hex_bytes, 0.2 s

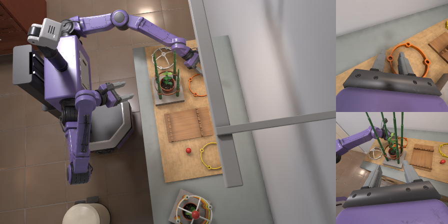R -209 1168 468, 67 59 46, 57 0 -82, 60. L 177 1418 679, 70 55 -45, -54 0 -84, 36. Base. Camera 1477, -2 95 30, 100 2 0

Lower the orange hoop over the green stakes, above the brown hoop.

8008008008008008005D47AB7FF8858068097DA9D4800800800
